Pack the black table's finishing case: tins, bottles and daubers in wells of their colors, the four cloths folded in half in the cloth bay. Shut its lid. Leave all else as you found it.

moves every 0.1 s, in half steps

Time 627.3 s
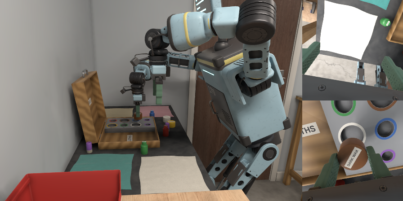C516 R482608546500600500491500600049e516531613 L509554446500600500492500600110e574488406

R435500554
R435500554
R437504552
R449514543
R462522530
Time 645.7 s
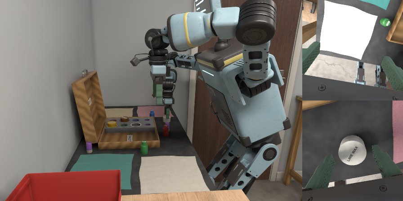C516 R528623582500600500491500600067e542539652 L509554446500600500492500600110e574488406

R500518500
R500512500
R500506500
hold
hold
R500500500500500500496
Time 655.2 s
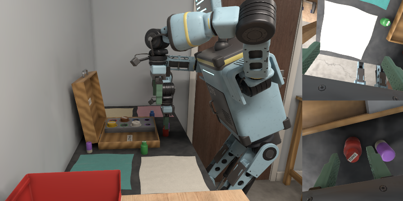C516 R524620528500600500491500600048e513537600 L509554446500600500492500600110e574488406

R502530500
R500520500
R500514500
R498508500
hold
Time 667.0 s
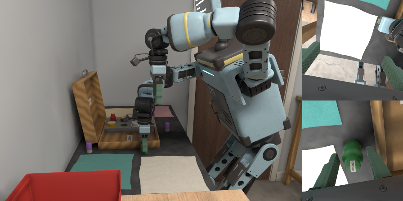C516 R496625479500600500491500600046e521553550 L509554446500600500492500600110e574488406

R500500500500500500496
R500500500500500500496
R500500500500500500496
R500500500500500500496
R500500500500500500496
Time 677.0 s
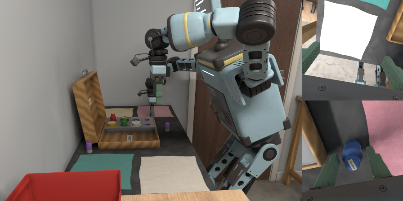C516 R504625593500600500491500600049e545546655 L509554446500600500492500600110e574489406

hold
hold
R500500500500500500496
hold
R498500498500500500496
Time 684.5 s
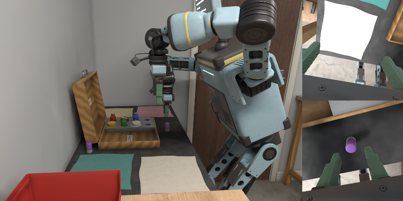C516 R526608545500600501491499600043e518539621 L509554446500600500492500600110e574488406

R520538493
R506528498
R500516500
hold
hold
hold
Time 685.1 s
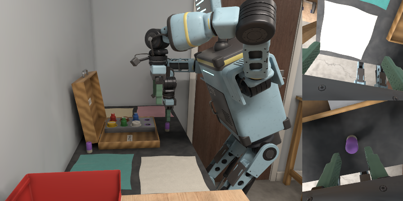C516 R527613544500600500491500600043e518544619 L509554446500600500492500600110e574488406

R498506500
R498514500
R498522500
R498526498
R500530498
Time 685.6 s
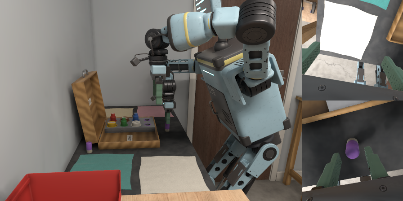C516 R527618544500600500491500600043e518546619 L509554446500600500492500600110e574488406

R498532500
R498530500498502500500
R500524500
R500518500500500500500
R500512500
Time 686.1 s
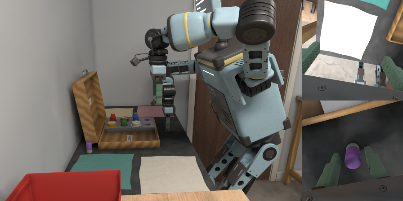C516 R527625544500600500492500600043e518551619 L509554446500600500492500600110e574488406

R500506500
hold
hold
R500500500500500500496
hold
R500500500500500500496
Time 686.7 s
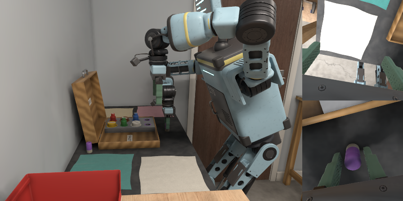C516 R527626544500600500492500600039e518551619 L509554446500600500492500600110e574488406

hold
R500500500500500500496
hold
R500500500500500500496
hold
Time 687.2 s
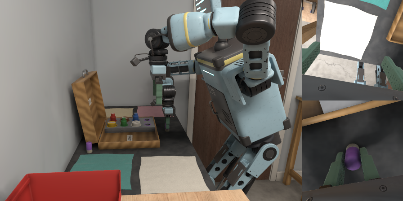C516 R527626544500600500492500600027e518551619 L509554446500600500492500600110e574488406

R500500500500500500496
hold
R500500500500500500496
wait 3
R500484500
R500468500e498476504
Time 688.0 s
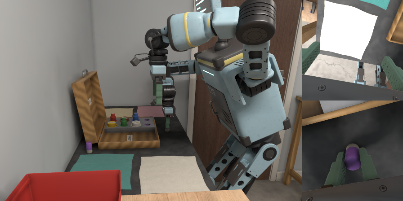C516 R527624544500600500492500600025e518551619 L509554446500600500492500600110e574488406

R500452500e498466504
R496444504e500462506
R481442513
R466450526
R452468537
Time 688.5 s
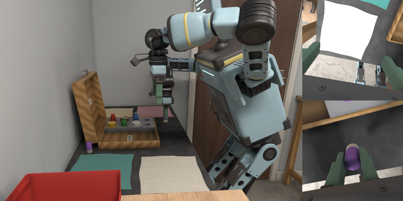C516 R523610547500600500492500600025e519541623 L509554446500600500492500600110e574488406

R441488545
R437498546
R435500546
R435500546
R439502547
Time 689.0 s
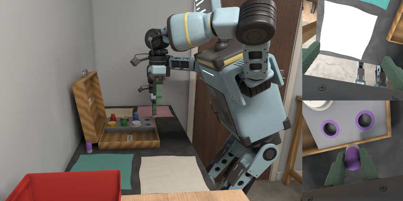C516 R506609559500600500491500600025e525540633 L509554446500600500492500600110e574489406

R448508539
R460514530
R475518519
R490520507
R498514502e500498500
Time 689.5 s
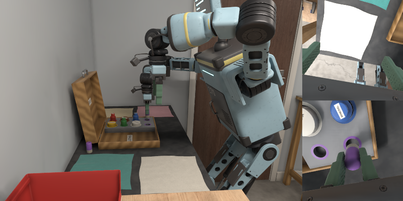C516 R496613566500600500492500600025e527542636 L509554446500600500492500600110e574488406

hold
hold
hold
hold
R500504498
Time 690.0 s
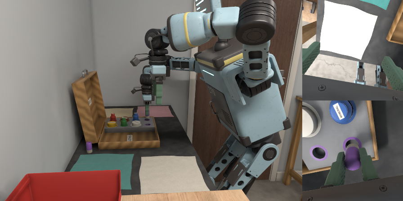C516 R496613566500600500492500600025e527542636 L509554446500600500492500600110e574488406

R498508498
R498510500
R498510500
R500510500
R500510500
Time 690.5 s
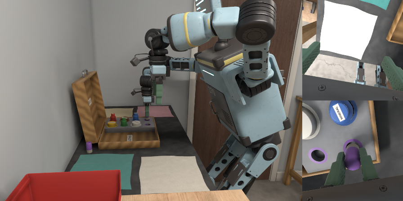C516 R496616565500600500492500600025e526543635 L509554446500600500492500600110e574488406

R500510500
R500510500
R500510500
R500510500
R500510500
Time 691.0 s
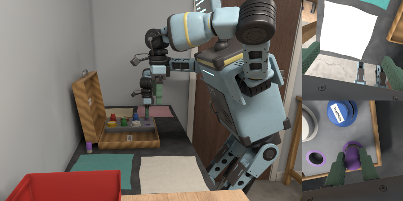C516 R496619565500600500492500600025e526544635 L509554446500600500492500600110e574488406

R500510500
R500508500
R500508500
R502506500
hold
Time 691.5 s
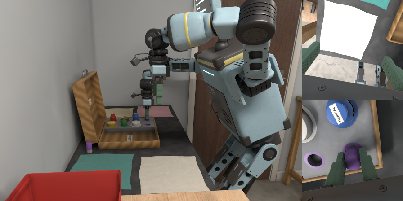C516 R496620565500600500492500600025e526545635 L509554446500600500492500600110e574488406

hold
R500500500500500500500
hold
hold
hold
R500500500500500500515
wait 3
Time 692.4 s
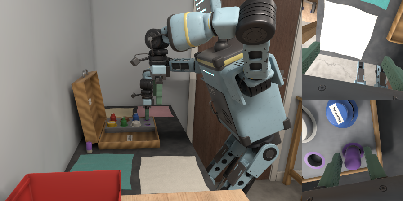C516 R496620565500600500492500600040e526545635 L509554446500600500492500600110e574488406

hold
hold
R500488500
R502474500
R502460500
R500448502
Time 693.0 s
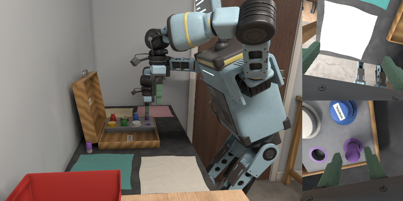C516 R496614566499600500491500600040e526543635 L509554446500600500492500600110e574488406

R498436508
R495432512
R493432518
R493432524500500498503
R490434529e515466515
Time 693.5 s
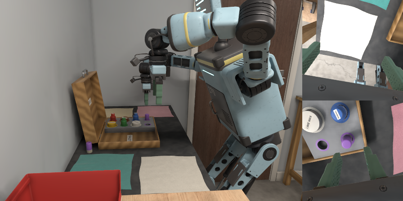C516 R495595570500600500491500600040e529535639 L509554446500600500492500600110e574488406

R488440535500500500504
R490448531
R492458526
R493470520
R495480514
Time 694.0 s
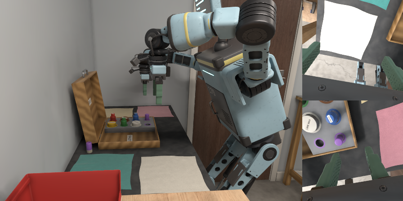C516 R492584577500600500491500600044e534530643 L509554446500600500492500600110e574488406

R498490508
hold
hold
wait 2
L500498496
L501496490502498502500
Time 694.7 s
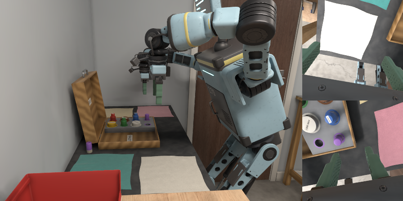C516 R492583578500600500491500600044e534530644 L509553445499600500492500600110e574489405

L501494482
L501492476502498504500e519500489
L502488470504498504500e525500487
L502486464506496506500e531504482
R500500500 L504488458506496506500e535510478
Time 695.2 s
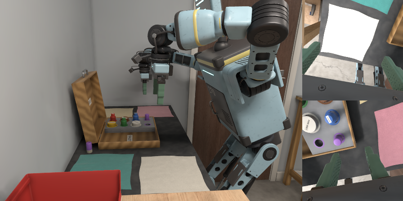C516 R492583578500600500491500600044e534529644 L509551437495600504489496599110e580490402

L505486452506496508500e539512476
L507488448508496508500e542518472
L509488446510496509500e546520471
L513492445510496509500e548526471
L513494445511496511500e550532469
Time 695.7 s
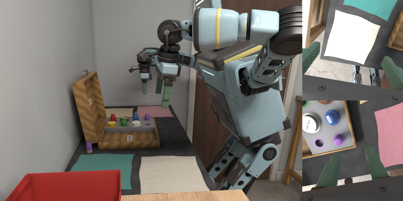C516 R492583578500600500491500600044e534529644 L512548424487599511487488598110e592495394

L515498447513498511500e548540469
L515502449515500513500e548546469
L515510453515502513500e546554469
L512514459517504513500e540558470
L508522466517506513500e532564474
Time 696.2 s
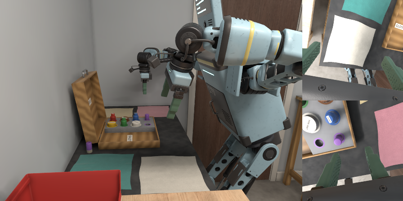C516 R492583578500600500491500600044e534529644 L516550410475593527491470595110e605509385

L503526476519510513500e525570475
L501530486519512515500e519578477
L494532496519514517500e511580481
L487536509519518515500e493578486
L479534523519522517500e485580489
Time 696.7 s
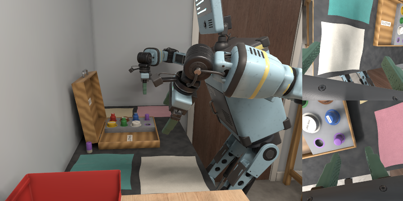C516 R492583578500600500491500600044e534529644 L514558408467581548509452587110e608529380

L472534534517524517500
L467532546517526519500e462574498
L463534556515528519500e456562503
L458526564511530519500e448554507
L456528572509532519500e437550512
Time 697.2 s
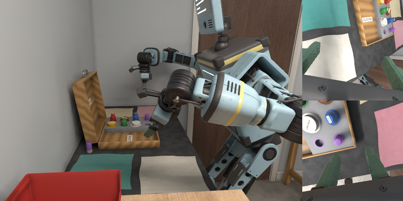C516 R492583578500600500491500600044e534529644 L504567423470568567540446574110e597549380

L456530576505532518500e433540516
L455528578503532518500e433528518
L460528576499530516500e433518520
L462526574495530516500e433510522
L466524570493530516500e437502522
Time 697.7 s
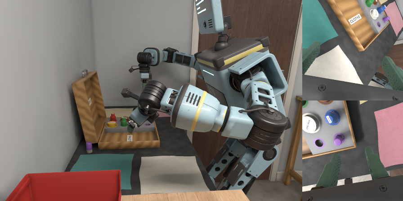C516 R492583578500600500491500600044e534529644 L493575443481564574568455557110e578556385

L470526568493528514500e441496523
L472522566491526514500e442488525
L474520563487526515500e444482525
L479518557485526515500e448480525
L481518551485526513500e452476525
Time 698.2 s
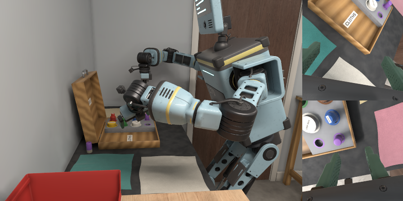C516 R492583578500600500491500600044e534530644 L486580460491570571586470541110e562553392

L481514545485524513500e452472527
L484516539485524513500e458472526
L484514533485522513500e465470524
L484510527483520513500e467468524
L487510523483518511500e469468524
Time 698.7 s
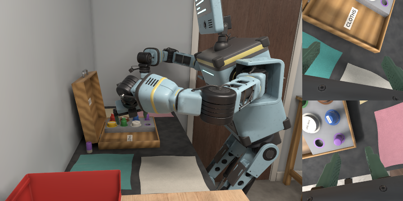C516 R492583578500600500491500600044e534529644 L481584469496578562595485526110e551545399

L489510519485516511500e475470521
L489506513485516509500e481472519
L490504507487514509500e483474517
L490504507488512507500e487474515
L492506504490508505500e485480515
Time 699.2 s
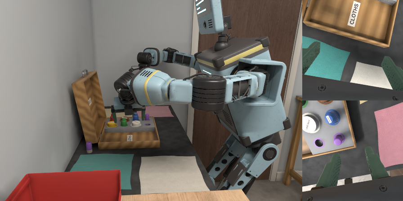C516 R492583578500600500491500600044e534529644 L478586473497586551599496513110e546538404

L492502504492508506500e493482510
L496502502494506506500e494486508
L496500502494504504500
hold
hold
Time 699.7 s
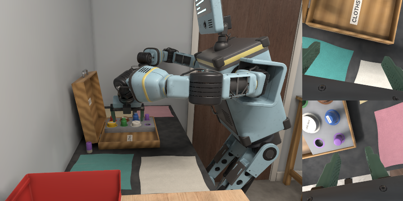C516 R492583578500600500491500600044e534529644 L477586474496588547600500509110e544535406

hold
B502501500
B509505500
L498500498500502500500 B522511501
L494504496 B535518501
B545523501
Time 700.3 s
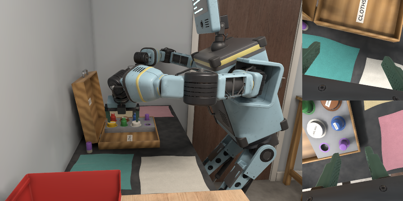C516 R485582573499600500491500600044e526529639 L470586469496588547600500509110e536535401

B550526501
B551526502
B546524502
B538520501
B526514501
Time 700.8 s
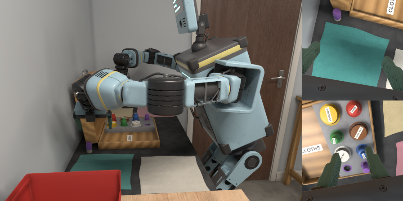C516 R459583556500600500491500600044e501529623 L444587452496588547600499509110e512535385

R506498502500500500500 B513506500
hold
hold
hold
hold
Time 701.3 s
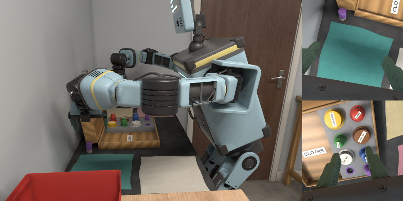C516 R457583555500600500491500600044e498529621 L442586451496588547600500509110e509535384

hold
hold
hold
hold
hold
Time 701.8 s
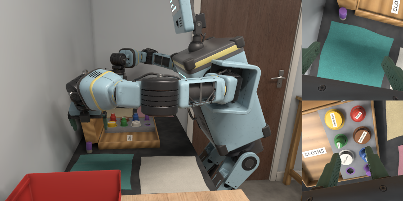C516 R456583555500600500491500600044e498529621 L442586451496588547600500509110e509535384

L493506510500500500491
L485512521500500500474
L478520533
L474524539500500500469
L469528544
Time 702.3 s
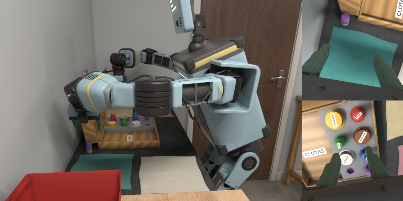C516 R456583555500600500491500600044e498529621 L438590457496588547600500509070e504537389

L465530548500500500474
L467538550e467516552
L473544549500502502500e471516548
L481550545
L486554539
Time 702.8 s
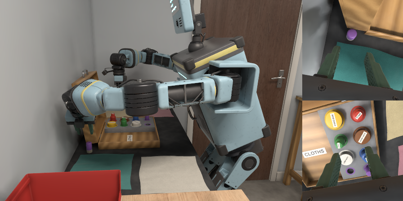C516 R456583555500600500491500600044e497529621 L430601470497588547600500508044e496542403

L492548532
L497542524
L499530516
L499520510
L500512504
